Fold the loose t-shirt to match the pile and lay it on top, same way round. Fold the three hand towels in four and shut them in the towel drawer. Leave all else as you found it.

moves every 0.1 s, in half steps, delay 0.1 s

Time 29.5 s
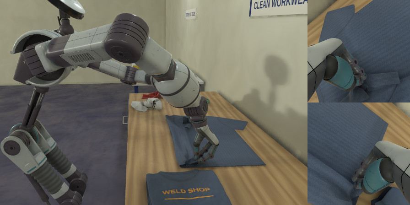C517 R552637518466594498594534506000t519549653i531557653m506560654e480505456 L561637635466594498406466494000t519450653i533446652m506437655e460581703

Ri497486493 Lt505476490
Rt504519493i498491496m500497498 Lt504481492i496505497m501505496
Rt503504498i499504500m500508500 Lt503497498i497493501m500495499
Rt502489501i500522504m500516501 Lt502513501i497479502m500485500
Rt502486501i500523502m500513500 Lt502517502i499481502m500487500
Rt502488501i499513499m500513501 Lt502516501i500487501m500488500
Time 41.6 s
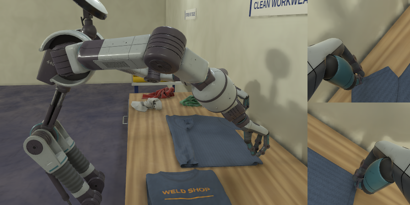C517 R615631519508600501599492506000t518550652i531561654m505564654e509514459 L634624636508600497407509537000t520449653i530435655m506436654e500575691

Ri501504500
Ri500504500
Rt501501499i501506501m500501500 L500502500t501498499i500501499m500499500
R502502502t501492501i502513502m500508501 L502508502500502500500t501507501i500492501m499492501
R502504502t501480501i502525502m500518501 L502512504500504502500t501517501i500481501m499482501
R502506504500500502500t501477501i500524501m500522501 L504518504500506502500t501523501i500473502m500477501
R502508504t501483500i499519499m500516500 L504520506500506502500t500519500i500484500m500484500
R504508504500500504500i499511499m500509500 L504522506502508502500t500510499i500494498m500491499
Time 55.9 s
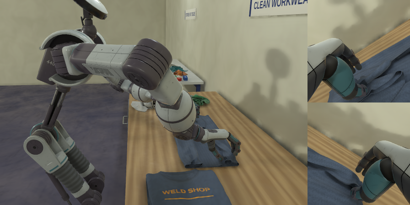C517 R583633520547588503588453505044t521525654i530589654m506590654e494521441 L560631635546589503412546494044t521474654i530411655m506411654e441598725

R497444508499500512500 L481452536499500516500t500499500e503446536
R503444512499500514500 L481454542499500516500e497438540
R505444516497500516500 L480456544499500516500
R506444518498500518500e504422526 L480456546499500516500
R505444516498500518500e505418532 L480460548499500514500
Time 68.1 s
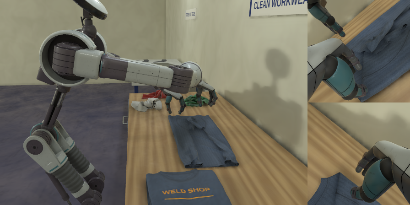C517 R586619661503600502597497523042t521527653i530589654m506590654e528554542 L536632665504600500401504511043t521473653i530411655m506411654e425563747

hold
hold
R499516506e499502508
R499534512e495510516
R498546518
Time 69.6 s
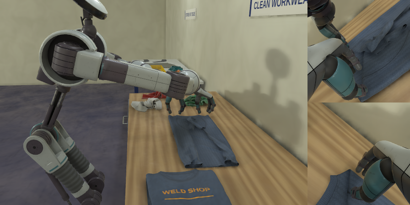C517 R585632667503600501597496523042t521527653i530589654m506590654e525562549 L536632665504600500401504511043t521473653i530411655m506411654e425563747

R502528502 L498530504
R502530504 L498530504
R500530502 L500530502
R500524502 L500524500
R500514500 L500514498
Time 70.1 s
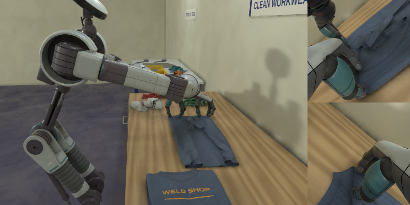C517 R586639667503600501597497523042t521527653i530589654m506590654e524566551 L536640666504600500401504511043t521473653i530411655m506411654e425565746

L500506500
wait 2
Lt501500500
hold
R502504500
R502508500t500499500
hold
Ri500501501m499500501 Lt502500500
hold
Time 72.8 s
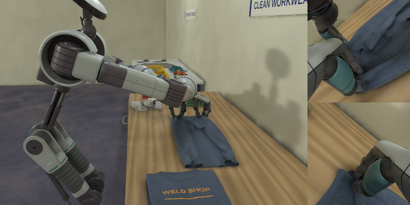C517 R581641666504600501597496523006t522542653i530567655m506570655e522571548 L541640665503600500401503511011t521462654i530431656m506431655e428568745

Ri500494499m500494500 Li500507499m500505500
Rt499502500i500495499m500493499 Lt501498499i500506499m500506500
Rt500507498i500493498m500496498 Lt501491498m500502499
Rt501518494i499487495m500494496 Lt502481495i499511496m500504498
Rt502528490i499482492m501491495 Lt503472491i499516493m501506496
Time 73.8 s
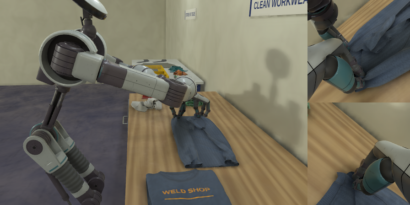C517 R581640666503600501597496523001t521543654i528564655m506566655e522571548 L541640665504600500401504511000t520457654i530437655m506438654e428569744

R502470496 L502472496t504471489i499520491
R499462492 L499464490
R501462486e511478483 L501462486
R501464484e510476479 L503464484
R504466482 L502464482
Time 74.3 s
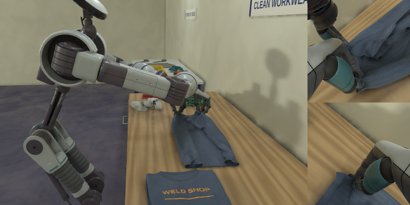C517 R581632664504600501597496523001t521544654i527564655m506566655e524568545 L541632662504600500401504511000t519456653i527436655m505439653e429567745

R500468482 L500466480
R502466480 L502466480
R502464478 L502468478e520496496
R502466478 L502468476e520496496
R500468478 L502468478500500502500e518500496
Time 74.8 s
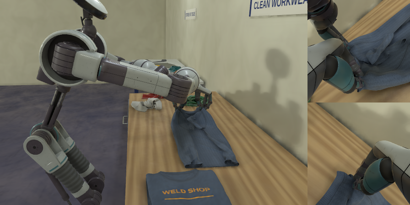C517 R582623658504600501597496523001t521544654i527564655m506565655e526564539 L542623657504600500401504511000t519456653i527436655m505439653e433567744

R502472478 L502470480
R503474484 L501472484
R501478488 L501478488
R499488492 L501488492
R500496496 L500496496
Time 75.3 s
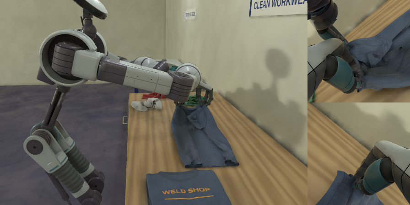C517 R582616654504600501597496523001t521544654i527564655m506565655e527560534 L542616653503600500401503511000t519456653i527436655m505439653e437567743

hold
hold
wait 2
R499494494 L501494494
R501488486 L501488486
R502482480 L502482478
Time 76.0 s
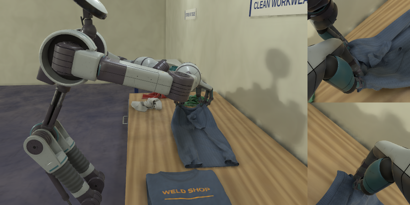C517 R582616653503600501597497523001t521544654i527564655m506565655e528560533 L542616652503600500401503511000t519456653i527436655m505439653e438568742

R502480476e506484477 L502480476
R502476472 L502476472
R503472470 L501474470
R503468466 L503470464
R503466462 L503466462
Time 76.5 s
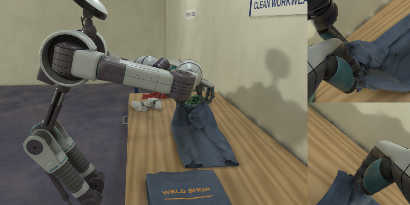C517 R582610647504600501597496523001t521544654i527564655m506565655e529557527 L542610646503600500401503511000t519456653i527436655m505439653e443570740

R502464458 L504462457
R504462453e502474456 L504460453
R504458450 L504458450
R506456447 L503456446e560506469
R503458446 L503456444
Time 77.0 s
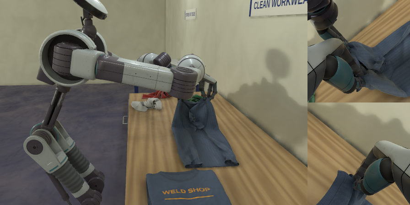C517 R583600636504600501597496523001t521544654i527564655m506565655e529551515 L543600635503600500401503511000t519456653i527436655m505439653e455574733

R503458446 L503456444
R505458443 L503460444
R505460441e494474448 L503460442
R503460442 L505462441
R503462442 L505462439
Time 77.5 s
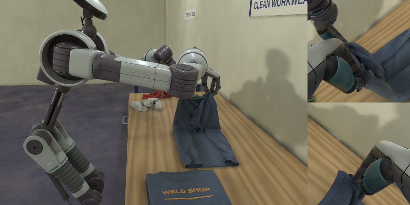C517 R584589621504600501597496523001t521544654i527564655m506565655e528547502 L544590620503600500401503511000t519456653i527436655m505439653e471575723

R503464442 L503464440
R505464439 L503464440e560492449
R505468437 L503468438e560492447
R505474435 L505472435e557492443
R504486433 L504484433e553500439
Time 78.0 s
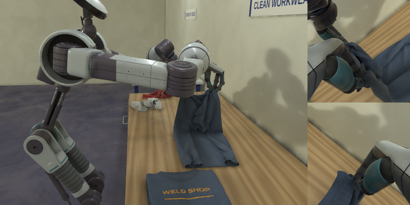C517 R585580606504600501597496523001t521544654i527564655m506565655e524542488 L545580605503600500401503511000t519456653i527436655m505439653e487574709

R504492433 L504492431e547502440
R502508434 L502508432e541510440
R502516434 L504516433e533512443
R505528435 L503528436e526518448
R505534439 L503534440e520520452
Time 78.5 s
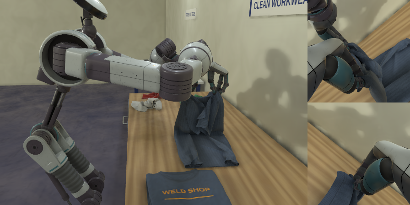C517 R585580588504600501597496523001t521544654i527564655m506565655e518542474 L546580587503600500401503511000t519456653i527436655m505439653e498576693

R503540442 L503540442e516524454
R503540444 L503540444e512522457
R503538444 L503540444e510520457
R501540444 L501542444e508522457
R501544446 L501542444e508524457
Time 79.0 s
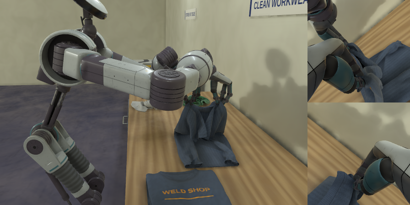C517 R586589573504600501597496523001t521544654i527564655m506565655e510546461 L547589572503600500401503511000t519456653i527436655m505439653e503581680

R503544446 L503542446e506524457
R504544448 L501546446e505522459
R503546446 L504546448e503522462
R502548448 L502548448e503524462
R502550450 L502548450
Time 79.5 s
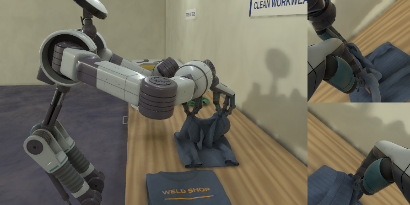C517 R587600559504600501597496523001t521544654i527564655m506565655e502550452 L547601558503600500401503511000t519456653i527436655m505439653e505586669

R504548450 L502548452
R504546451e472506472 L502546452
R502548452 L502550452
R502546452 L502550450
R500550452 L500550454500502498500
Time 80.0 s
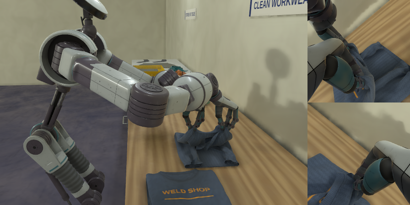C517 R588613546504600501597496523001t521544654i527564655m506565655e494553444 L548613545503600500401503511000t519456653i527436655m505439653e505592658

R502548456 L502544456e497514468
R502542458 L501542460e497512470
R501538462 L501538464e497512470
R501534466 L499536466e496514472
R501532470 L501530470e496512474
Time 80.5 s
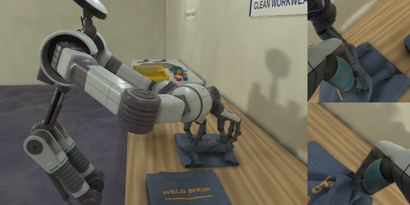C517 R588625535503600501597496523001t521544654i527564655m506565655e488556439 L548625534503600500401503512000t519456653i527436655m505439653e504596649

R500528474 L502526474e494510478
R500524478 L500524478e494510482
R500520482 L498522480e497508484
R501520484 L501518486
L501508490
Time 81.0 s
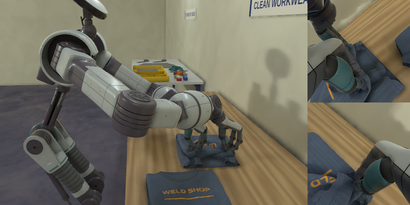C517 R588632528504600501597496523001t521544654i527564655m506565655e485558437 L548632527503600500401503512000t519456653i527436655m505439653e503599643

R500504496
L500502500
hold
hold
hold
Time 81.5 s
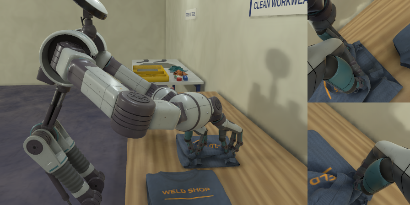C517 R588633527504600501597496523001t521544654i527564655m506565655e484558436 L548633526503600500401503512000t519456653i527436655m505439653e502599642

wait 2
R510504495 L491502493
R517506489 L483504487
R521506486 L477504484
R521504488 L481504486
R513502493 L487504491
Rt504531488
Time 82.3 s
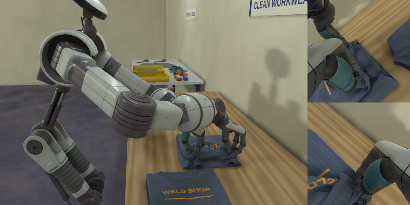C517 R592634525503600501597496523001t521543654i527564655m506565655e485558437 L545634523504600500401504512000t519456653i527436655m505439653e501601640

R502500500 L498500500
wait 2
Lt505472490
Rt503522492i502488495m500497497 Lt504480493i502513495m501500499
Rt501501498i502508501m500512500 Lt503501498i502490501m500484501
Rt500482500i502526500m500529502 Lt502520500i503478500m500477501
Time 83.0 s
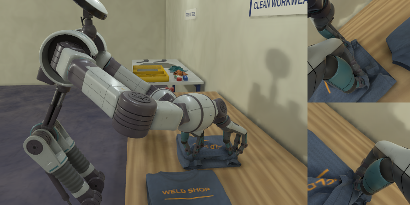C517 R592634525503600501597496523001t521543654i529565655m506566655e485558437 L544634523504600500401504512000t519455653i528434656m506436654e501601640

Rt499477500i500525500m500523500 Lt502525501i502475499m500474501
Rt500477500i500518499 Li501480498m500482500
Rt500491499i500509499m500506498 Lt500508500
Rt500499500m500504500 Li500497500m500497500
Rt500502500 L500500500
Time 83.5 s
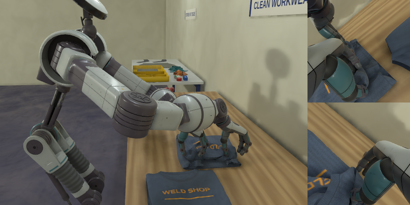C517 R593634525504600501597496523051t521521653i530592655m506592654e485558437 L544634523503600500401503512050t521477653i530407654m506407654e501601640

hold
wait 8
R500490498 L500488498
R502476498 L500474496
R502460496e501476494 L498458496e513480493
R502452498 L496450498e517476492
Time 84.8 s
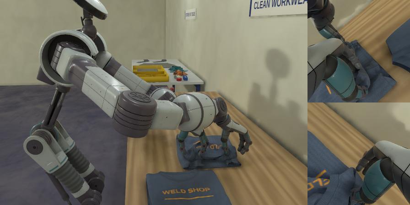C517 R593632524504600501597496523051t521522653i530593655m506594655e485558437 L544632523503600500401503512051t521478653i530407655m506407654e502600639

R502444504 L497444508e516476501
R501448516500498502500 L498446520500498500500e511482511
R502454528500490500500 L497452536500490500500e508488517
R501464538500482500500 L496462549500484502500e502494520
R500472544500478500500 L497472554500482502500e498500526
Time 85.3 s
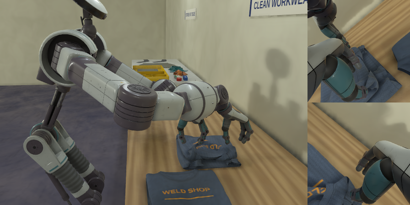C517 R593619527504600501597496526051t521522653i530593655m506594655e486552437 L543618526504600499400504509051t521478653i530407655m506407654e505595641

R500470548500478500500 L497476556500482500500e499498530
R498478552500478502500 L497480558502484500500e503490536
R499476556500478500500 L497480558502484500500e516464545
R499478554500478500500 L497480556502486500500e522448550
R498482550500480500500 L499482554502486502500e522446548
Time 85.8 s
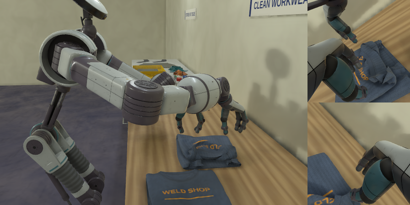C517 R593612540503600501590496544051t521522653i530593655m506594655e492550441 L542612541504600499400504494051t521478653i530407655m506407654e506592650

R499486540500484500500 L498486544502488502500e520450540
R501490530500490500500 L499488532500492502500e519452533
R499494516502494502500 L500494518e512468519
hold
hold
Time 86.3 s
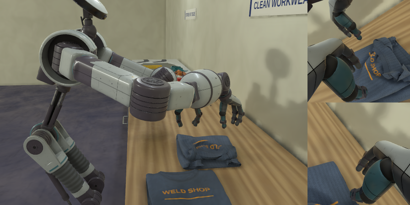C517 R593609550503600502583497555051t521522653i530593655m506594655e497549445 L541609551504600500401503485051t521478653i530407655m506407654e510581660

hold
hold
R500500502 L500500502
R500500504 L500500504 B500498500
R503500506 L501500508 B499497500
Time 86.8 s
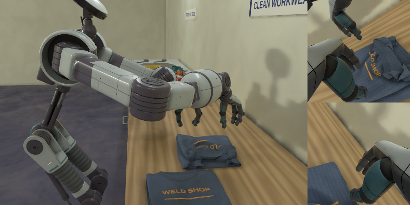C517 R593608549503600502583496555051t521522653i530593655m506594655e496549445 L541609551503600500401503485051t521478653i530407655m506407654e511581660

R503500508 L503500508 B499496500
R501500510 L503500510 B498495500
R501500514 L501500512 B498493500
R503500516 L501500516 B498492500
R504500518 L504500518 B498491500
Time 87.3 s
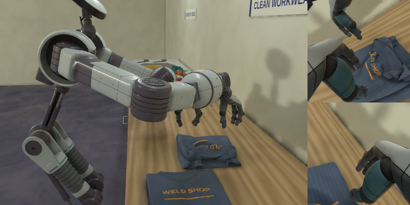C517 R593608550503600502583497555051t521522653i530593655m506594655e497549444 L541609551503600500401503486051t521478653i530407655m506407654e509581660

R504500520 L506500520 B498490500
R504502522 L504502522 B497489500
R504500524 L504500524 B497488500
R504500526 L504500526e496492526 B497487500
R504498526 L504500528 B497486501
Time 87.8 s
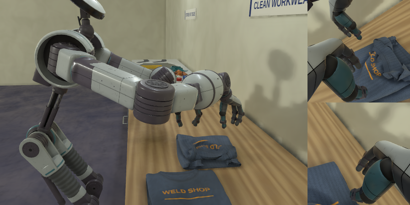C517 R593609550503600502583497555051t521522653i530593655m506594655e499550443 L542609551503600500401503485051t521478653i530407655m506407654e507581660

R506500528 L504502528 B497486501
R507500532 L505500530 B496485500
R505500532 L505500532 B496485500
R505500532 L505500534 B496484500
R505498532e518496525 L507500534 B496483500
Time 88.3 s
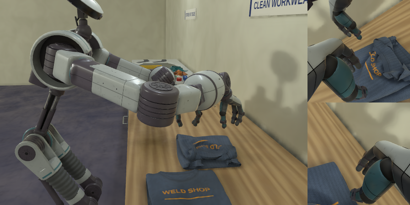C517 R593609550502600502583497555051t521522653i530593655m506594655e502551440 L541609551503600500401503485051t521478653i530407655m506407654e503580660

R507500534 L507500534 B496483500
R507500534 L507500534 B496483500
R505502536 L505500536e489492533 B496483501
R505500536 L507500538e489488535 B496482501
R507498536 L507500536 B496482500
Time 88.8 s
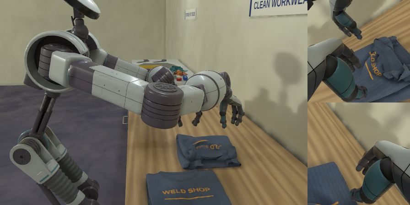C517 R593609550502600502583497556051t521522653i530593655m506594655e506552438 L542609552503600500401503485051t521478653i530407655m506407654e498578660

R507498534 L507500534 B495483500
R507500534 L505500532 B495483500
R505502534 L505500536 B496483500
R505500534 L505500534 B496484500
R506500530e514494525 L507502532 B496484500
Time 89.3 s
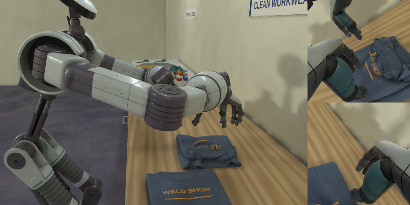C517 R593608550502600502583497556051t521522653i530593655m506594655e508553436 L541609551503600500401503485051t521478653i530407655m506407654e492577659

R507500532 L506500530 B496485500
R504498530 L504498530 B497485500
R502504528 L504500528 B497486501
R504500528 L506500528e488490525 B497487501
R506500526 L506500526e490488523 B497488500
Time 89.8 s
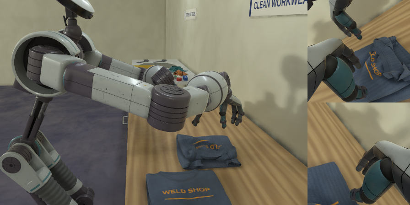C517 R593609550502600502583497556051t521522653i530593655m506594655e510553435 L542609551503600500401503485051t521478653i530407655m506407654e487576658

R504500522 L504500524 B497489500
R502500520 L502500522 B497489500
R503498518 L501500518 B498490500
R503500516 L503500516 B498492500
R503500516 L505500516 B498493500
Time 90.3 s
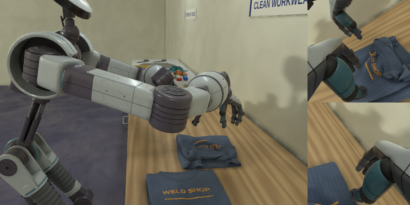C517 R593608549503600502583497556051t521522653i530593655m506594655e511553434 L541609551503600500401503485051t521478653i530407655m506407654e482574657

R501502514 L503502516 B498494500
R501500512 L501500510 B499495500
R500500506 L500500506 B499496500
hold
hold
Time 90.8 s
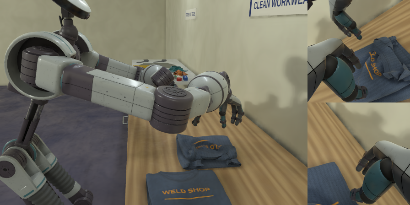C517 R592608549503600502583497556051t521522653i530593655m506594655e512553434 L541609551503600500401503485051t521478653i530407655m506407654e480573657

R500500502
hold
hold
hold
R500502504500496500500t500502500i500499500m500499500 L500502504500496500500t500498500i500501500m500501500
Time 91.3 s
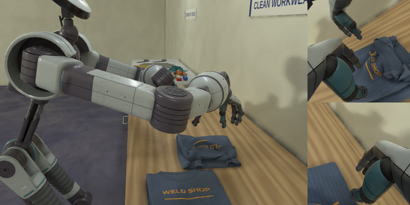C517 R593608550503600502583497556051t521522653i530593655m506594655e512553434 L541609551503600500401503485051t521478653i530407655m506407654e480573657

R501504510500490500500t500503500 L499504510500492500500t500497500i500502500
R499508516500484500500t500508499i500496499m500497499 L499508516500486500500t500492499i500505499m500502499
R500508520500480500500t500501500i500499500m500499500 L500508520500482500500t500499500i500501500m500501500
R500510524500476500500m500499500 L500510524500478500500
R500512526500474500500 L500512526502476500500
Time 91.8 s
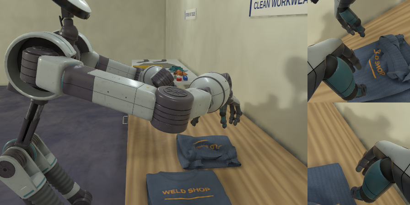C517 R592610553502600502576497565044t521527653i530591654m506592654e513554436 L541610555503600500403503474044t521473653i530410654m506408654e479575657

R500514528500472500500 L500514528502474500500
R500512528502472500500 L500512528502474500500
R500512530502470500500 L500512528502474500500e498506498
R500512528500470500500 L498514528502476500500e498506498
R502512528500472500500 L498514526502474500500e500508496
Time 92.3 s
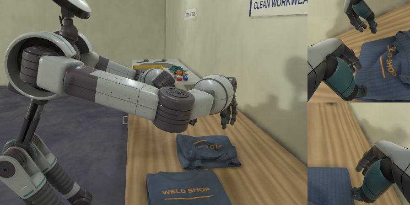C517 R593613560502600503556496583046t521525653i530592654m506591654e514556442 L541613562503600501412503453046t521475653i530409655m506408654e478578656

R500514526500472500500 L498514526500474500500
R500514524500472500500 L502512524500474500500
R500514522500472500500 L502512522502474500500
R500514522500472500500e505510536 L499512518502474500500e514482497
R500514522502470500500e505508540 L499514518502474500500e525450506
